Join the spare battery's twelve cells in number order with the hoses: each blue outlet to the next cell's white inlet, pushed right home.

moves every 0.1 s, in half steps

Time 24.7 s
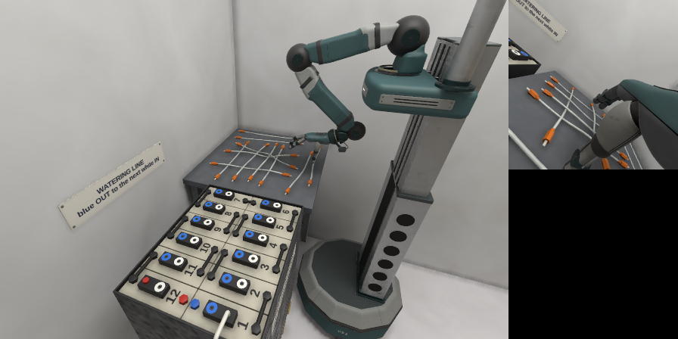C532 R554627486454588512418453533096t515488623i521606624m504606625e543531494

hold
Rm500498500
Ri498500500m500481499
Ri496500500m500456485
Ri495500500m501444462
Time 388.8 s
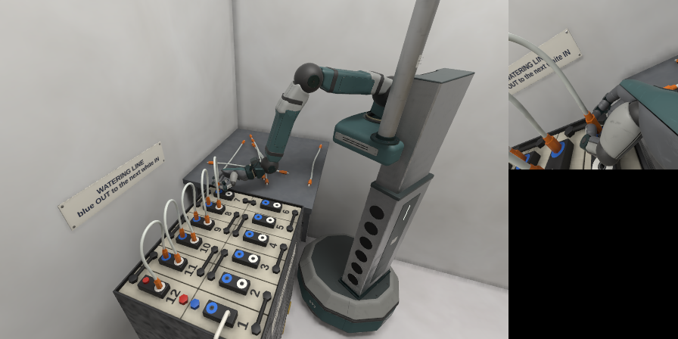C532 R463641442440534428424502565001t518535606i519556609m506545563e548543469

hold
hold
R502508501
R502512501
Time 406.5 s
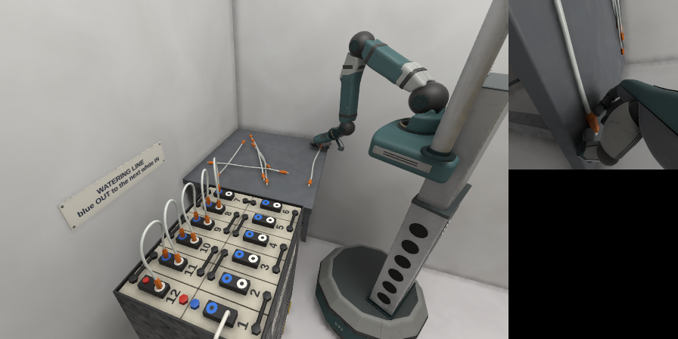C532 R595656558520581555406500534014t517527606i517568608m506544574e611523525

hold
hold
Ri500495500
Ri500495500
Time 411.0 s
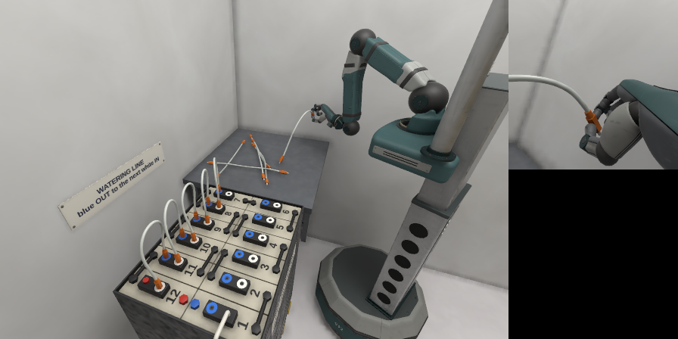C532 R577609562428543554504425566002t518534606i519558607m506545562e611521524

R466414475502486533500
R462408470503484529500
R457406465505484525500t501512494i502488492
R452412458504482522500t502515492i503485490
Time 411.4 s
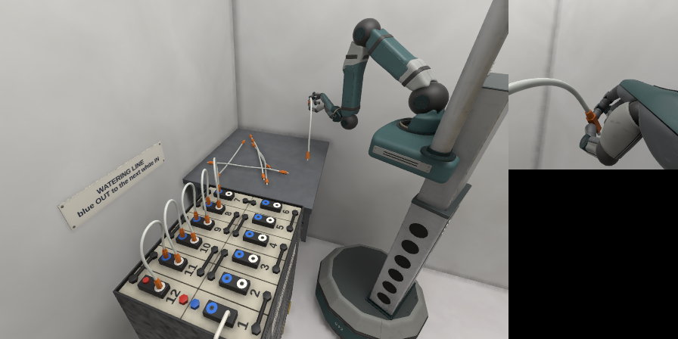C532 R569590556416526547514425565002t518534606i521558608m506545562e610511516

R445424445500478516500t503517490i502483488
R438440434499476511500t505519489i499482487
R432458424497474505500t505522487i502479484
R429474421496474503500t504524485i505477482
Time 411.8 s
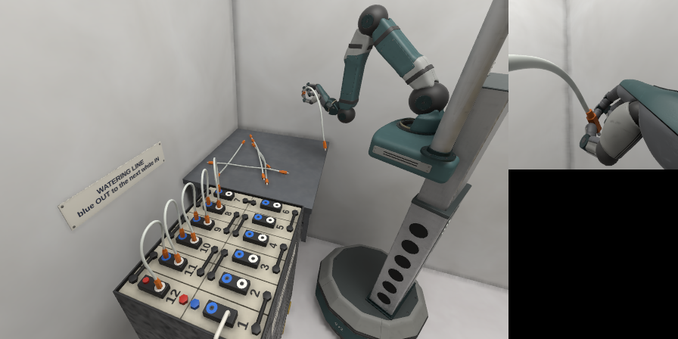C532 R556577543407518533509427567001t518535605i519558607m506545562e608501504

R428486415496474500500
R427492413495474497500
R428498411494474494500
R428500411495474493500
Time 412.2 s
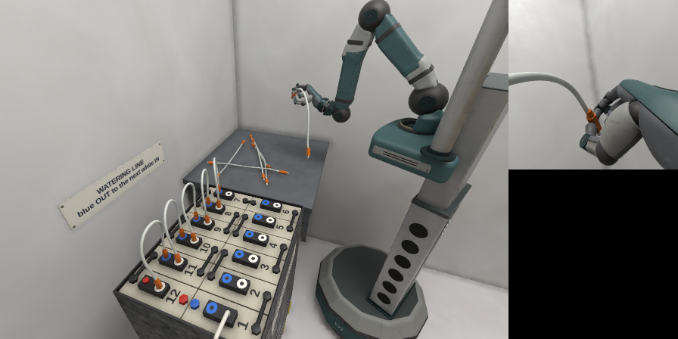C532 R541575525403521515495429570001t518535605i519558607m506545562e603498493

R428500411497474494500
R428498411497474494500
R428498411497474494500
R428500411495476493500
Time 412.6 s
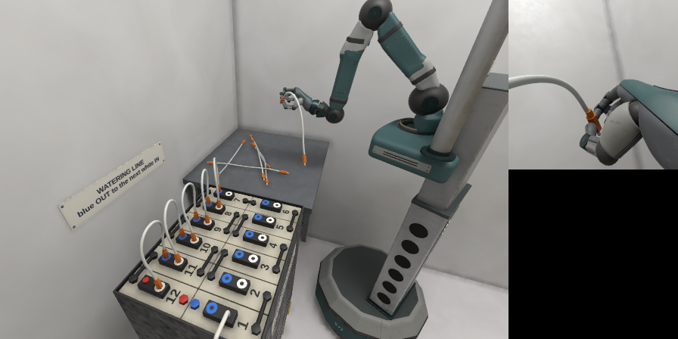C532 R527575507403525497480431570001t518535605i519558607m506545562e600496484

R428500411495476493500
R430500412497478494500
R435498419498480495500
R444498431498484495500
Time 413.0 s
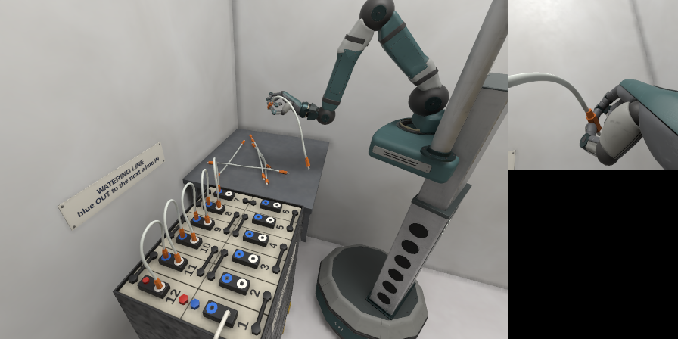C532 R513575489406529481466434567001t518535605i519558607m506545562e597496475

R460498449497488496500
R472500464497492496500
R484500480t503522486
Rt503519489i505480485m500501499
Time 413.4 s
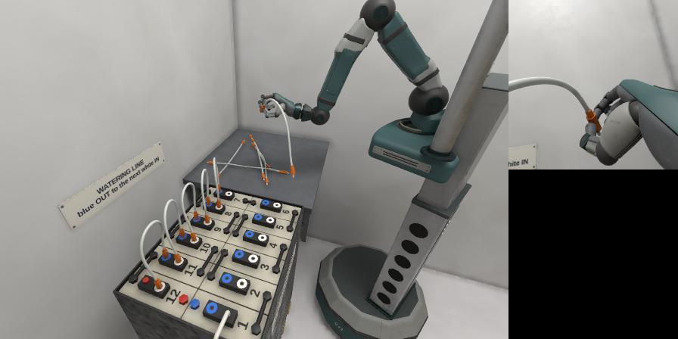C532 R506575481408531475460436565001t518535605i519558607m506545562e596497472

R501500498500500500500t502515492i503483488m500501498
Rt502513493i503485490m500501499
Rt502517491i504482487
Rt503520489i504480485m500500501 B500500495
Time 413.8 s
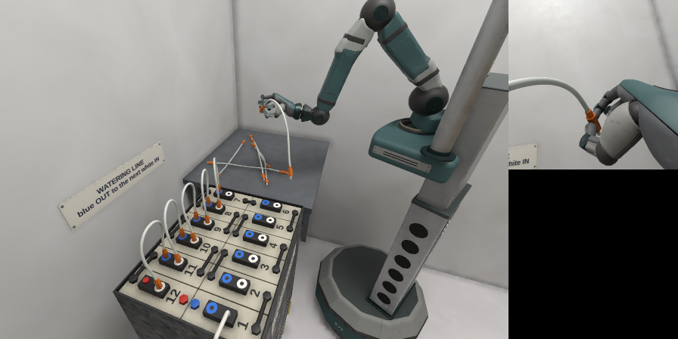C532 R506575481408531475460436565002t518535605i519558608m506546561e596497472

Rt503522487i505478483 B499500488
Rt503523485i505477481 B498500483
B499500488
hold
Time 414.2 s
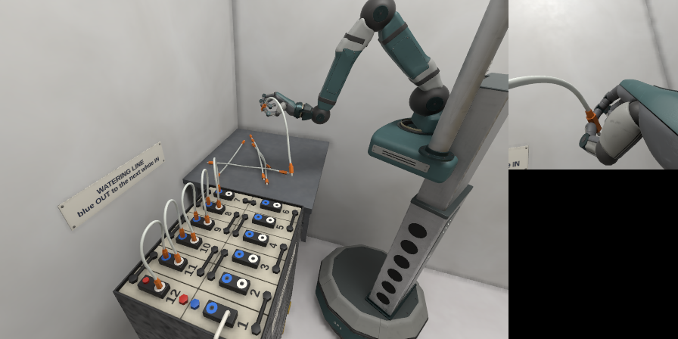C532 R508575486408531478463436567002t519535605i519558607m506546562e597497473

Rm500500501
hold
hold
hold
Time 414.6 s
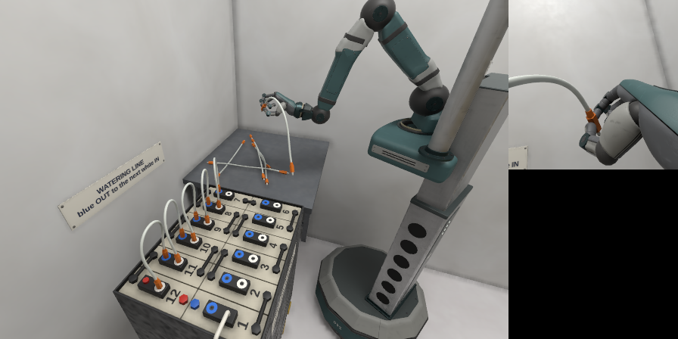C532 R507575486408531478462436567002t519535605i519558607m506546563e597497474

hold
hold
R491502488500498500500
R480504473500494500500
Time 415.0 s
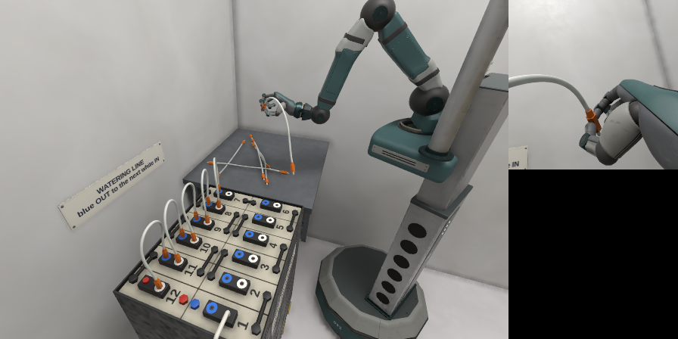C532 R507575485408531478462436566002t519535605i519558607m506546563e597497473

R464510453498490499500
R452514438498486499500
R440516422498484499500t502520489i505479484m500500499
R435518415498482499500t502518490i504480485
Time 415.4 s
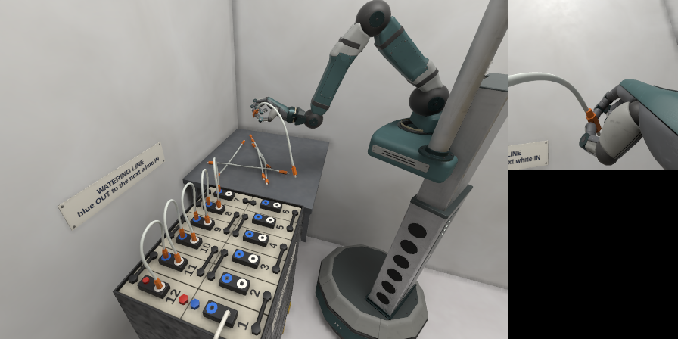C532 R497578473410531469456436563002t519535605i519558607m506546563e592501469

R431518410496482498500t502521488i505479483
R430518407496482498500t503523486i506477481
R431522408498484499500m500500501
R432530411498484499500
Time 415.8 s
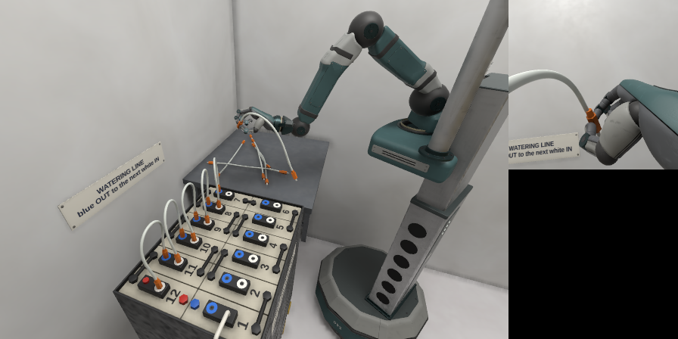C532 R483582454415531458448437558002t519535605i518558607m506546562e585508461

R439548419496486498500
R449568431495488497500
R468592458494492494500
R485608481493496492500
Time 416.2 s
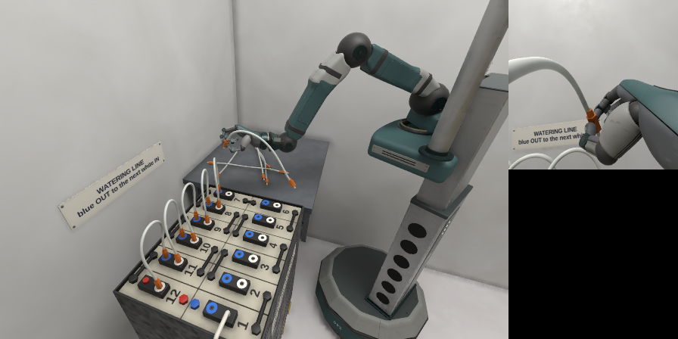C532 R473595440419531450442440556002t519535605i518558607m506546563e576522455

R494616499487498486500
R495614504482500483500
R496600507480500482500
R498580508483502482500
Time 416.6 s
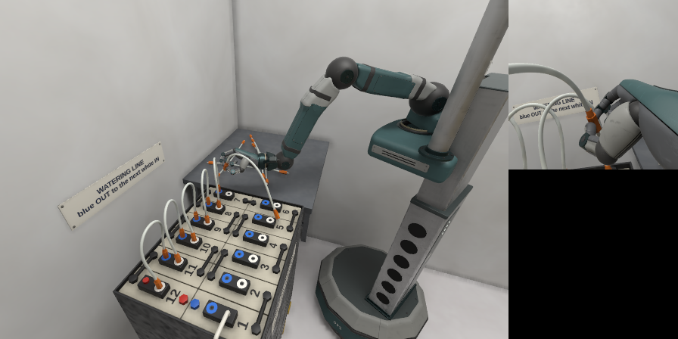C532 R471618439423534446436453561002t519535605i518558607m506546563e571538455

R498552508487502486500
R499532506491502491500
R498516504496500495500
hold
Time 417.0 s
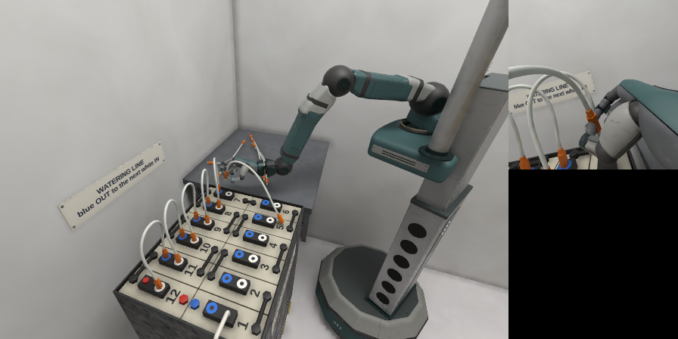C532 R471626440425535444434462565002t519535605i518558607m506546563e569543455

R500500500
Rt501519489i505479483m500500499
R502502501t501516492i504482486m500500498
R503512499497500496500t500512495i503485490
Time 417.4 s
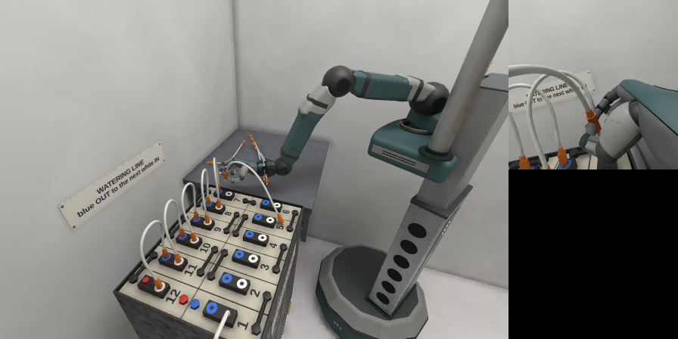C532 R471627440425535444434462565002t519535606i519558607m506546561e569543455

R505524496496500495500t500509497i503488492
R506534494495500493500
R508540493495500493500m500500501
R508538493495500493500t501512494i503487491
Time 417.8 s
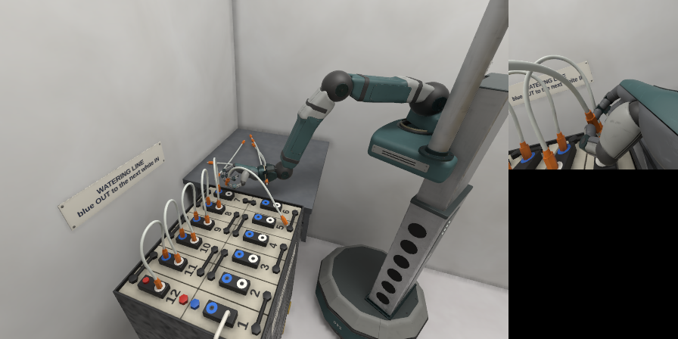C532 R472634439427537442432468566003t518534607i518557607m506546561e569547455

R507536495495500493500t501511495i503488492
R505526496497500494500
R504520497497500496500
R503514499
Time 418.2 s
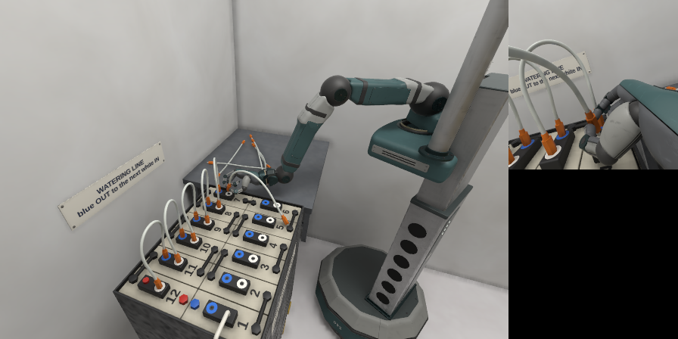C532 R473640438429538441431472566003t518534607i518557607m506546562e568550454

R502510501
R501508503
R499508502
R499508502
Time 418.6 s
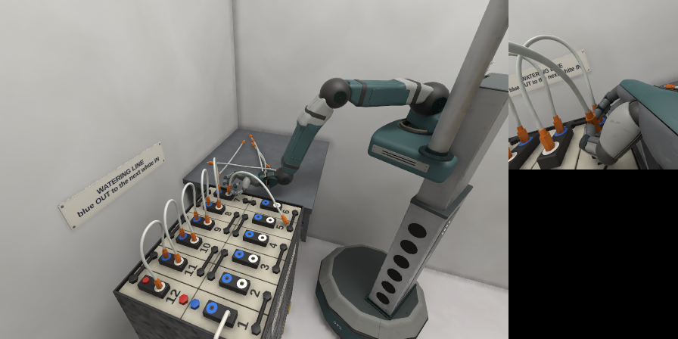C532 R473641438428538441431472566003t518534607i519557607m506546562e568552454

R500508500
Rt501513493i503486490m500499501
Rt501516491i504484488
Rt501519490i504482487
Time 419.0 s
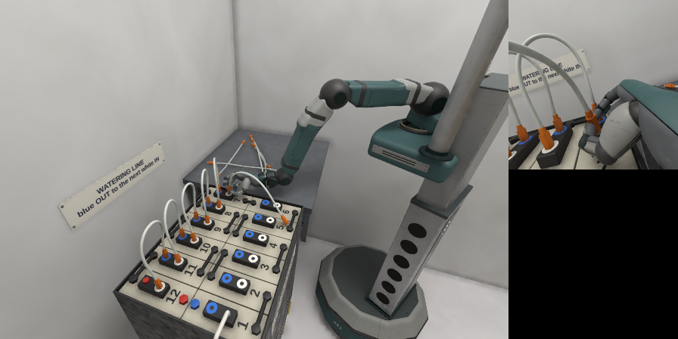C532 R473642438428538441431472566002t519534606i519557607m506545563e568553454

Rt501521488i504480485
R500502500499500497500t502524485i506477481
R499504502493502492500
R496504503487502486500
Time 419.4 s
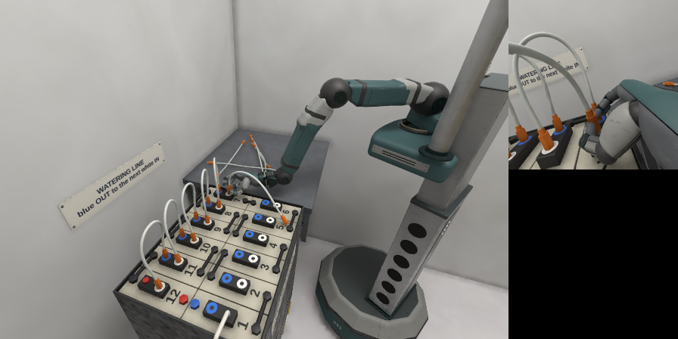C532 R473642439429538440430476568001t519535605i519557607m506545563e568552454

R499508502489502487500t502523486
R500510500
R501514498
R504518497
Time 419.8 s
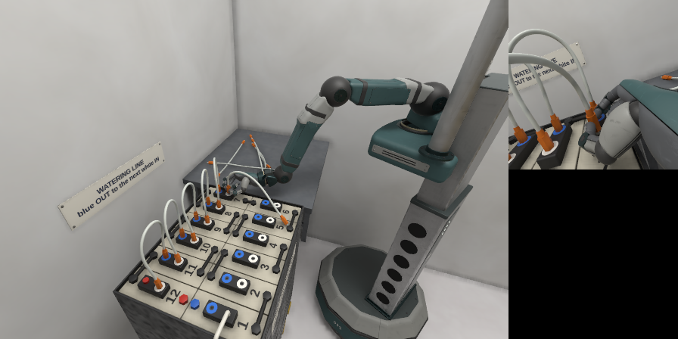C532 R473643439430539440430481569001t520535605i518558607m506545563e568551454

R506522497
R506522497
R506524497
R505528498t501523485i505477483
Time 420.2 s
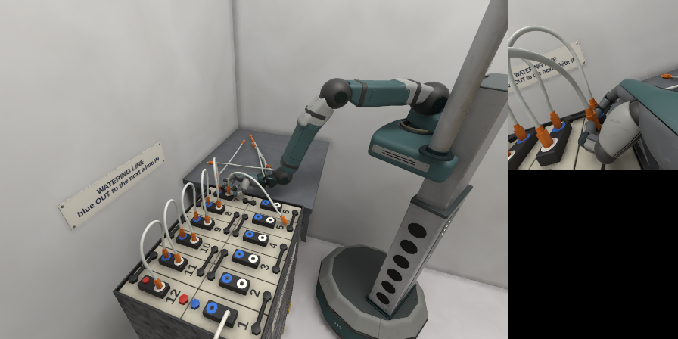C532 R473644438430539439430481569000t521537604i519558607m506545563e568553454

R505528498
R505530498
hold
hold
